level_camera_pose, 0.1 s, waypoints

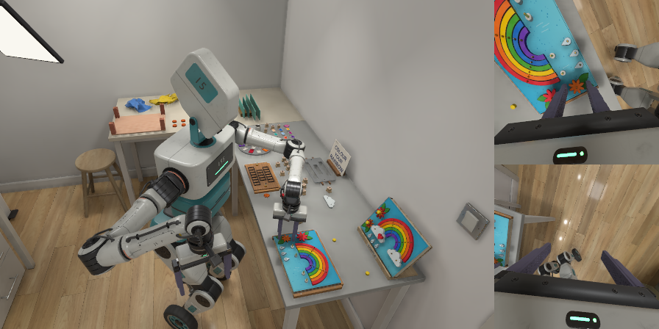R -108 832 545, 0 100 0, -91 0 -40, 128. L 185 1020 883, 0 100 -1, -99 0 14, 46. Base. Camera 1064, 1 59 81, 100 -2 0
R473708386500600500409500460128 L546755471500600499401500514046 B500500500

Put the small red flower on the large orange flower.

R473708386500600500409500459128 L546755471500600499401500514042
